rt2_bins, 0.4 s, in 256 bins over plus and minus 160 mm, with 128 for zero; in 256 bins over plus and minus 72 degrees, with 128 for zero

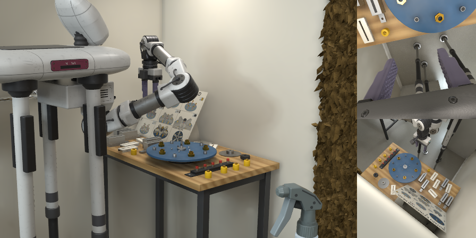R 539 39 286, 0 0 -100, -8 -100 0, 60. Base. Camera -824 -1472 595, 70 69 -20, 70 -71 1

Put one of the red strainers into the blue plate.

0 130 56 85 128 127 116 194 128 128 128
